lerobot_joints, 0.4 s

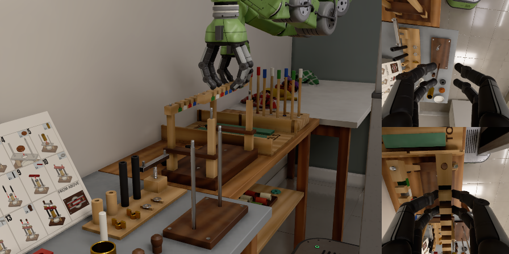R joints -64 51 4 55 124 142 9, 338 335 1041, 1 -1 -100, -100 0 -1, 17, tips 19 -17 146, 18 16 146, -18 17 146, -18 -17 146. L joints 80 29 63 19 122 145 47, 180 739 1117, -1 0 -100, -100 -8 1, 34, tips 18 25 146, 18 -25 146, -18 -25 146, -18 25 146. Torso joints 810. Base. Camera -275 1704 1301, 48 -84 -26, -87 -49 -2
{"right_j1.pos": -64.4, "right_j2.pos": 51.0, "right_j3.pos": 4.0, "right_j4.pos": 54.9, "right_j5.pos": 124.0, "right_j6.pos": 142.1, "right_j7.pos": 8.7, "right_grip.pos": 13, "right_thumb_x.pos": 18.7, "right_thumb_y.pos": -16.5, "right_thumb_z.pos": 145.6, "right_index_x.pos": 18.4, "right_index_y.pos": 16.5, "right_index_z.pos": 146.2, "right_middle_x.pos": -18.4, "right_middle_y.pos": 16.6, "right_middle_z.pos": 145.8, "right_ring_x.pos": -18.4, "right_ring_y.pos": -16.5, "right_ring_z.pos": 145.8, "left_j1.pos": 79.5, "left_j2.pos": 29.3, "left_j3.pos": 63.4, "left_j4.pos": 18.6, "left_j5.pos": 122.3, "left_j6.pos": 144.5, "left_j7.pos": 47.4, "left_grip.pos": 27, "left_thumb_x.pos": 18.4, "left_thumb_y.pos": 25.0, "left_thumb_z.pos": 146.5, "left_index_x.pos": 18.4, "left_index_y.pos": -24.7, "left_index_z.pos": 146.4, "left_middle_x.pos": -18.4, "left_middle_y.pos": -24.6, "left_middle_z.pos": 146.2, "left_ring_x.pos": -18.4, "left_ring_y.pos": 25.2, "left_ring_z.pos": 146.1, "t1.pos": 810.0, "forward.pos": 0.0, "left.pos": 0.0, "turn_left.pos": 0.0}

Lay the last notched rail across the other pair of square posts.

{"right_j1.pos": -67.7, "right_j2.pos": 47.7, "right_j3.pos": 6.7, "right_j4.pos": 57.4, "right_j5.pos": 118.2, "right_j6.pos": 145.6, "right_j7.pos": 8.1, "right_grip.pos": 2, "right_thumb_x.pos": 18.7, "right_thumb_y.pos": 12.5, "right_thumb_z.pos": 130.5, "right_index_x.pos": 18.4, "right_index_y.pos": -25.6, "right_index_z.pos": 118.8, "right_middle_x.pos": -18.4, "right_middle_y.pos": -24.4, "right_middle_z.pos": 119.8, "right_ring_x.pos": -18.4, "right_ring_y.pos": 23.6, "right_ring_z.pos": 120.3, "left_j1.pos": 79.5, "left_j2.pos": 29.3, "left_j3.pos": 63.4, "left_j4.pos": 18.7, "left_j5.pos": 122.3, "left_j6.pos": 144.5, "left_j7.pos": 47.5, "left_grip.pos": 27, "left_thumb_x.pos": 18.4, "left_thumb_y.pos": 24.7, "left_thumb_z.pos": 145.9, "left_index_x.pos": 18.4, "left_index_y.pos": -24.9, "left_index_z.pos": 146.6, "left_middle_x.pos": -18.4, "left_middle_y.pos": -24.8, "left_middle_z.pos": 146.3, "left_ring_x.pos": -18.4, "left_ring_y.pos": 25.5, "left_ring_z.pos": 146.1, "t1.pos": 810.1, "forward.pos": 0.0, "left.pos": 0.0, "turn_left.pos": 0.0}
